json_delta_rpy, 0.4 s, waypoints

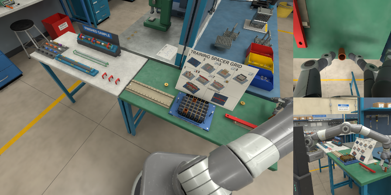R 493 -615 44, 4 -1 -100, 92 -40 4, 39, tips 0 -32 176, 30 124 157, 0 30 179, -30 125 157. Base. Camera 13 163 815, 58 5 -81, 9 -100 0

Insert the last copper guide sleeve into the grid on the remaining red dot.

{"arm": {"position": {"x": -0.2, "y": 0.7, "z": -0.6}, "rotation": {"roll": -0.1, "pitch": -0.1, "yaw": 0.0}, "grip": 0.18, "thumb": {"thumb_x": 0.0, "thumb_y": 9.0, "thumb_z": -1.0}, "index": {"index_x": 0.0, "index_y": 0.1, "index_z": 0.8}, "middle": {"middle_x": 0.0, "middle_y": -10.0, "middle_z": -1.0}, "ring": {"ring_x": 0.0, "ring_y": -0.2, "ring_z": 0.2}}, "base": {"forward": 0.2, "left": 0.0, "turn_left": 0.0}}
